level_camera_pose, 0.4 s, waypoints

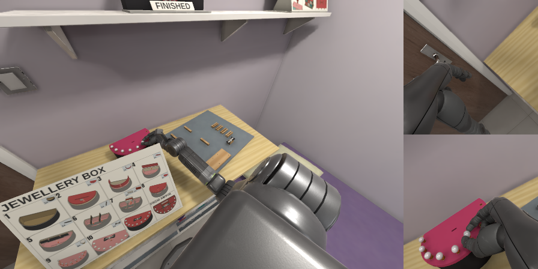R -293 528 480, -91 41 -7, -9 -1 100, 2, tips 16 35 124, 16 60 125, 6 44 67, -10 42 60, -22 41 54. L -735 347 83, 1 100 -1, 35 -1 -94, 96, tips 15 13 123, 23 -104 125, 6 -106 126, -10 -40 66, -21 -39 59. Base. Head -47 43. Camera 628, 1 70 72, 100 -2 0
R427632370409541493491499600002t500500500i500500500m500500500r500500500l500500500 L316587271501600499535499406096t500500500i500500500m500500500r500500500l500500500 B500500500 E500500

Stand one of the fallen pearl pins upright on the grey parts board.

R427633370409541493491499600000t501503498i500496499 L316587271500600498534498406096i500498500 B500500499
